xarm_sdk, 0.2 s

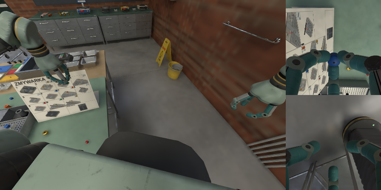R 407 -383 290, 0 0 -100, -87 50 0, 48, tips 0 -32 147, 28 16 147, -28 16 147. L 391 499 313, 0 1 -100, -50 -87 -1, 14, tips 0 16 146, 13 -7 146, -13 -7 146. Base. Camera 100 12 660, 62 13 -78, 20 -98 0
right.set_servo_cartesian([407.3, -383.1, 290.4, -180.0, 0.3, -119.8])
right.set_gripper_position(287)
right.move_thumb(0.0, -31.9, 146.8)
right.move_index(28.0, 15.7, 147.0)
right.move_middle(-27.7, 16.1, 146.9)
left.set_servo_cartesian([391.4, 499.4, 312.8, -179.6, 0.0, -30.0])
left.set_gripper_position(84)
left.move_thumb(0.0, 15.6, 146.3)
left.move_index(12.7, -6.7, 146.4)
left.move_middle(-13.3, -7.1, 146.2)
base.move(0.0, 0.0, 0.0)

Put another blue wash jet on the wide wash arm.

right.set_servo_cartesian([409.6, -382.2, 289.6, -180.1, 0.2, -119.8])
right.set_gripper_position(289)
right.move_thumb(0.0, -32.3, 146.7)
right.move_index(28.1, 15.8, 147.0)
right.move_middle(-28.5, 15.5, 146.8)
left.set_servo_cartesian([393.8, 500.3, 311.5, -179.7, 0.2, -30.0])
left.set_gripper_position(0)
left.move_thumb(0.0, 3.5, 140.7)
left.move_index(-0.4, 1.9, 139.0)
left.move_middle(0.0, 2.6, 138.1)
base.move(-37.7, 38.3, -3.0)
